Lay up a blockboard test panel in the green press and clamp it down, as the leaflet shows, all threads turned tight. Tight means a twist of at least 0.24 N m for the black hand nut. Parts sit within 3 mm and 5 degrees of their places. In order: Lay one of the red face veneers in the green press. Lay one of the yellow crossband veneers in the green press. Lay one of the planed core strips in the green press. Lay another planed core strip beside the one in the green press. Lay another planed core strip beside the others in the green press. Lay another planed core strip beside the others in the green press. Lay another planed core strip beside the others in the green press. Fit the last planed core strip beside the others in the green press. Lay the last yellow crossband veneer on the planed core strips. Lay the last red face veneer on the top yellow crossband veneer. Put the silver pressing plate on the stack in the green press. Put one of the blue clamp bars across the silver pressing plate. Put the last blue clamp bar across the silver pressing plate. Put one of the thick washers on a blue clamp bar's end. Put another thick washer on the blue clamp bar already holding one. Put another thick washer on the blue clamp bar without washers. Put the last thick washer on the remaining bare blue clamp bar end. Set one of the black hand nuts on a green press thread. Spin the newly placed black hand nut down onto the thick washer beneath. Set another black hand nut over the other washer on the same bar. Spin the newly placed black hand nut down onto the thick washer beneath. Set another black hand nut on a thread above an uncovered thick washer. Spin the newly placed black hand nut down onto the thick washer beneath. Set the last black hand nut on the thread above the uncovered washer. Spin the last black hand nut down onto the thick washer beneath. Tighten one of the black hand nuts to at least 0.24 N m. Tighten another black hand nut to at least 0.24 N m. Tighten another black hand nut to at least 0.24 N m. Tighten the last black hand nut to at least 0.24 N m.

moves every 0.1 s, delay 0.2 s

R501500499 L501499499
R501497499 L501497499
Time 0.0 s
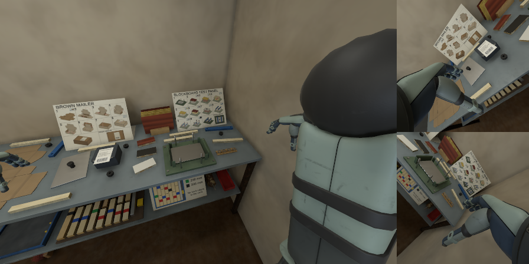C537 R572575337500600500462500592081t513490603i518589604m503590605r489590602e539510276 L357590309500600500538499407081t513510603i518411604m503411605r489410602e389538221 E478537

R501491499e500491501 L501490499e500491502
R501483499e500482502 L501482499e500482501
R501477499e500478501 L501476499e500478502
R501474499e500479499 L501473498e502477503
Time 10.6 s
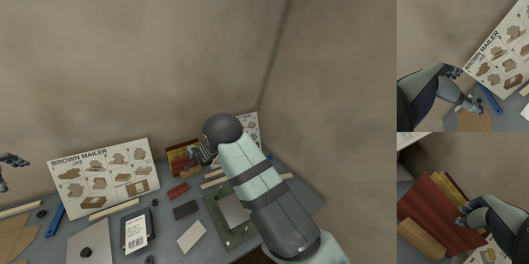C537 R488642376485594531458465584001t513533605i520546606m505547606r492534556e515545305 L358590309500600499538499407081t513510603i518411604m503411605r489410602e389538221 E478537

Rt501514495i498492497m500497498r500500498
Rt502521492i498491496m499496497
Rt502521491i498492496r500500497
Rt502520492i498492496
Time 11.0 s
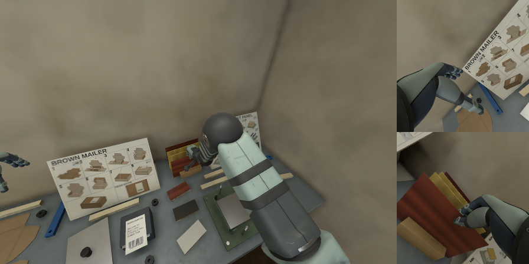C537 R488642376485594531458466584000t513532606i520545606m506544605r492534555e515545306 L358590309500600500538499407081t513510603i518411604m503411605r489410602e389538221 E478537

Ri498492496r500500498
Ri498492496r500500498
hold
Ri498492496r500500498
R501496501498499499500
R501491501494499497500i498492496m500498499r500500498
R501484501491500496500
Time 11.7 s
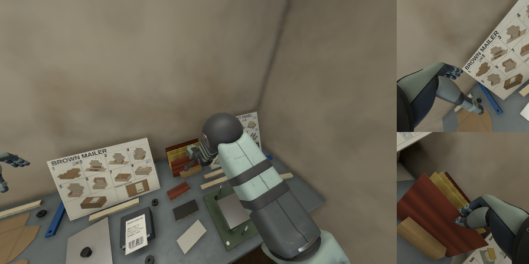C537 R488642376485594530458466584000t512532605i520544606m505543604r492534551e515545306 L358590309500600499538499407081t513510603i518411604m503411605r489410602e389538221 E478537

R501479501488500494500
R501471500488500494500t503520492i498493497r500501498
R503463498490500495500
R509461494491500496500
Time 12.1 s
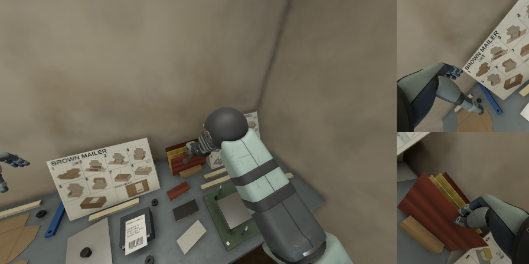C537 R488637376492598516456481588000t512533605i520543606m505544604r492534549e516539303 L358590309500600499538499407081t513510603i518411604m503411605r489410602e389538221 E478537

R517464488491501496500i499496497m500495497r499501499
R527473481491501496500
R534484475490501495500
R539493472488501494500i498493497
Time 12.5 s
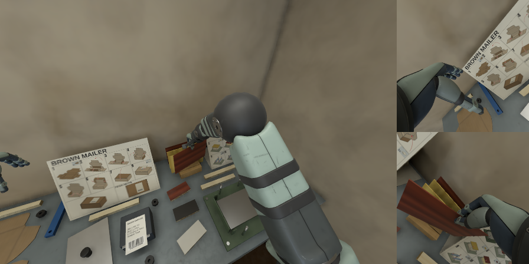C537 R492621373499600502456498590000t512534605i520542606m505546605r492535547e520529296 L358590309500600499538499407081t513510603i518411604m503411605r489410602e389538221 E478537

R540498471487501494500
R541500471486501494500
R541501470486501494500
R541502470486502494500i497491496
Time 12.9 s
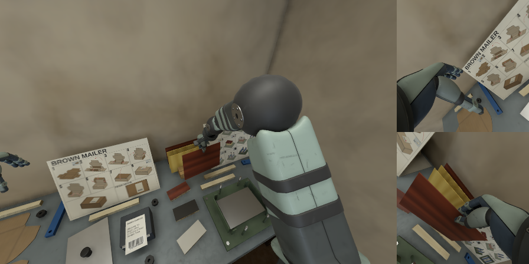C537 R508617361507599485458517589000t512535605i521544605m505546605r491536547e527521291 L358590309500600499538499407081t513510603i518411604m503411605r489410602e389538221 E478537

R541502470485502493500
R541501470486501493500
R541503470486501494500
R539509472487501495500
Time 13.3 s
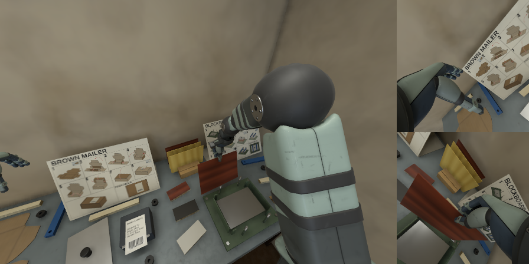C537 R526617347516592464462540584000t512535605i520544605m505546605r491536547e532518288 L358590309500600499538499407081t513510603i518411604m503411605r489410602e389538221 E478537

R536515474488501495500
R528523480490501496500
R519528487492501497500
R511525493495500497500
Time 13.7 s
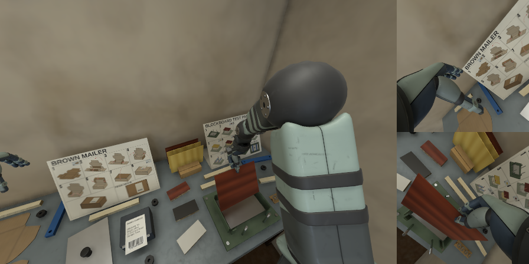C537 R543621334523581446468558575000t512535605i520544605m505546605r491536547e535518290 L357590309500600499538499407081t513510603i518411604m503411605r489410602e389538221 E478537

R505518497497500498500
R501510499
R500505499
R501502498500500500500
